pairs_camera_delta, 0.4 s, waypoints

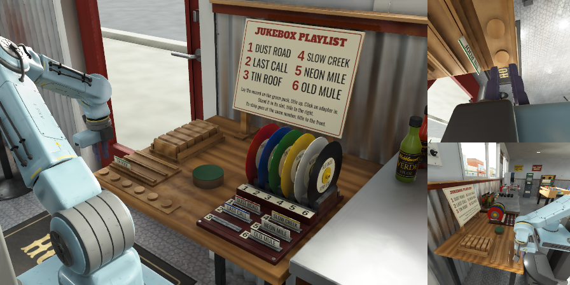R -322 35 1266, 4 90 44, -66 35 -67, 16. Base. Camera 647, -3 -90 -44

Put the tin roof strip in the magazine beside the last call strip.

position x=+46 y=-9 z=+31 rotation rx=+0.0 ry=-0.2 rz=+0.0 | base forward=+0 left=+0 turn_left=+0.0
